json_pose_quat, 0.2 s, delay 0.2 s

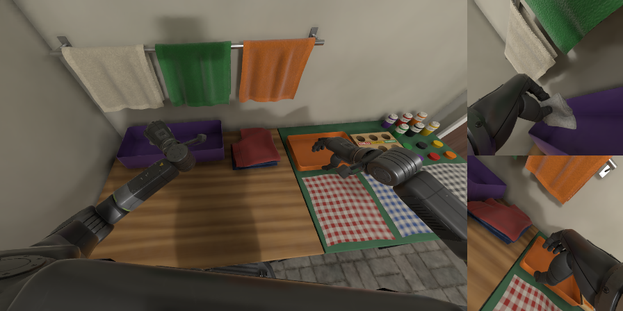R 448 -277 944, 24 9 -97, 91 33 26, 56, tips 15 11 124, 21 82 125, 4 82 125, -13 82 122, -27 85 109. L 513 344 957, 50 55 -67, -45 -50 -74, 6, tips 13 -32 125, 22 -52 126, 6 -54 128, -13 -47 121, -28 -49 109. Base. Head 5 52. Camera 72 6 1419, 60 5 -80, 9 -100 0
{"right": {"position": [0.448, -0.277, 0.944], "rotation": [0.075, 0.570, 0.811, 0.108], "gripper": 0.056, "thumb": [0.015, 0.011, 0.124], "index": [0.021, 0.082, 0.125], "middle": [0.004, 0.082, 0.125], "ring": [-0.013, 0.082, 0.122], "little": [-0.027, 0.085, 0.109]}, "left": {"position": [0.513, 0.344, 0.957], "rotation": [0.380, -0.853, 0.327, -0.146], "gripper": 0.006, "thumb": [0.013, -0.032, 0.125], "index": [0.022, -0.052, 0.126], "middle": [0.006, -0.054, 0.128], "ring": [-0.013, -0.047, 0.121], "little": [-0.028, -0.049, 0.109]}, "base": [0.000, 0.000, 0.000], "head": [0.087, 0.906]}

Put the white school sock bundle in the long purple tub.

{"right": {"position": [0.449, -0.277, 0.944], "gripper": 0.057, "index": [0.021, 0.081, 0.126], "middle": [0.004, 0.082, 0.126], "ring": [-0.013, 0.083, 0.122]}, "left": {"position": [0.529, 0.412, 0.948], "rotation": [0.393, -0.893, 0.195, -0.098], "gripper": 0.000, "thumb": [0.019, -0.070, 0.107], "index": [0.018, -0.029, 0.114], "middle": [0.005, -0.039, 0.120], "little": [-0.028, -0.048, 0.109]}}
